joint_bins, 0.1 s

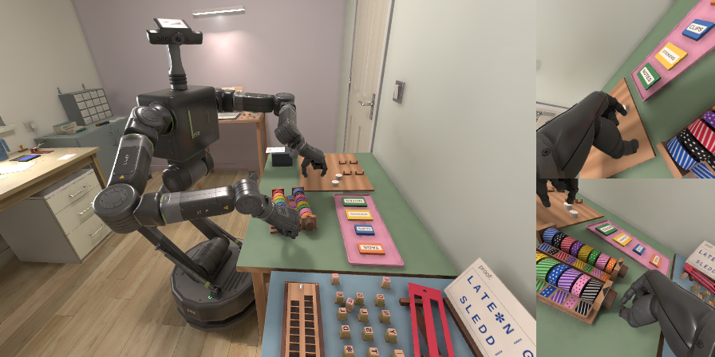R joints 49 57 -53 96 77 -51 8, 512 -243 41, -11 24 -96, 91 42 0, 0, tips 15 38 123, 16 55 124, 6 44 73, -10 40 66, -21 39 59. L joints 88 15 -96 89 48 -98 89, 539 64 97, -7 23 -97, -95 -32 -1, 33, tips 15 -14 124, 15 -80 126, 6 -43 74, -10 -41 65, -22 -40 59. Torso joints 263. Base. Camera 699 -814 547, -34 82 -46, 93 35 -6

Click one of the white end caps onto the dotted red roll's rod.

128 128 128 128 128 128 128 0 128 127 128 128 129 128 128 128 129 128 128 129 128 128 130 129 125 122 111 128 133 110 88 128 128 128 128 128 128 128 128 128 128 128 128 128 128 129 128 128 128 128
